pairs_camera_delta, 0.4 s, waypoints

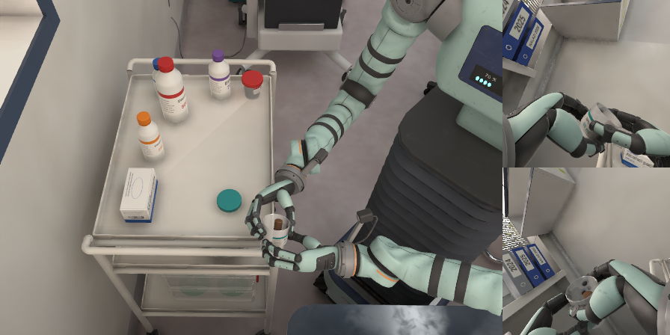R 44 116 804, 13 83 -55, -97 0 -22, 38, tips 13 14 104, 17 63 105, 3 66 105. L 44 135 812, -78 -33 53, 62 -35 70, 38, tips 11 -11 104, 19 -61 105, 4 -61 105. Camera 1711, 0 -58 -82

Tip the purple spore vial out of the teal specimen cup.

R: position x=+0 y=-1 z=+0 rotation rx=+0.3 ry=+0.2 rz=+0.3 grip=-15 thumb thumb_x=+3 thumb_y=+31 thumb_z=-10 index index_x=+0 index_y=-20 index_z=-6 middle middle_x=+1 middle_y=-13 middle_z=-3 | L: position x=+0 y=+0 z=+0 rotation rx=+0.1 ry=-0.1 rz=-0.1 grip=+1 thumb thumb_x=+0 thumb_y=+1 thumb_z=+0 index index_x=+0 index_y=-1 index_z=+0 middle middle_x=+0 middle_y=-1 middle_z=+0
